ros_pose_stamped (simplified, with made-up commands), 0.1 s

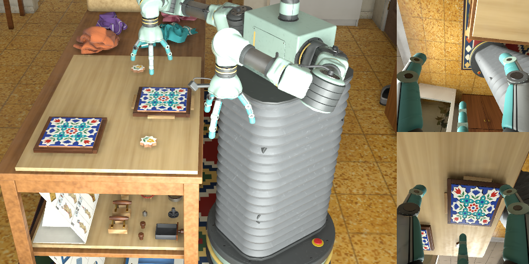R 330 -397 154, 1 0 -100, -50 87 0, 142, tips 0 -82 147, 71 41 146, -71 41 146. L 424 190 225, 0 0 -100, 0 -100 0, 142, tips 0 82 147, 71 -41 147, -71 -41 147. Base. Camera 1222 1220 1018, -48 -69 -54, -83 56 1
right_pose: {position: {x: 0.3296, y: -0.3969, z: 0.1541}, orientation: {x: -0.259, y: 0.966, z: -0.001, w: 0.003}}
right_gripper: {position: 0.1421}
right_thumb: {thumb_x: 0.0000, thumb_y: -0.0823, thumb_z: 0.1467}
right_index: {index_x: 0.0714, index_y: 0.0410, index_z: 0.1463}
right_middle: {middle_x: -0.0713, middle_y: 0.0412, middle_z: 0.1463}
left_pose: {position: {x: 0.4243, y: 0.1900, z: 0.2247}, orientation: {x: -1.000, y: -0.001, z: 0.000, w: 0.000}}
left_gripper: {position: 0.1421}
left_thumb: {thumb_x: 0.0000, thumb_y: 0.0820, thumb_z: 0.1466}
left_index: {index_x: 0.0711, index_y: -0.0410, index_z: 0.1465}
left_middle: {middle_x: -0.0711, middle_y: -0.0410, middle_z: 0.1465}
base: {forward: 0.0000, left: 0.0000, turn_left: 0.000}

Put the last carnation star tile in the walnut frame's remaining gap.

right_pose: {position: {x: 0.2963, y: -0.4294, z: 0.1619}, orientation: {x: -0.259, y: 0.966, z: -0.001, w: 0.001}}
right_thumb: {thumb_x: 0.0000, thumb_y: -0.0821, thumb_z: 0.1464}
right_index: {index_x: 0.0712, index_y: 0.0408, index_z: 0.1465}
right_middle: {middle_x: -0.0720, middle_y: 0.0415, middle_z: 0.1462}
left_pose: {position: {x: 0.4243, y: 0.1896, z: 0.2247}, orientation: {x: -1.000, y: -0.001, z: 0.000, w: 0.000}}
base: {forward: 0.0001, left: 0.0001, turn_left: 0.000}
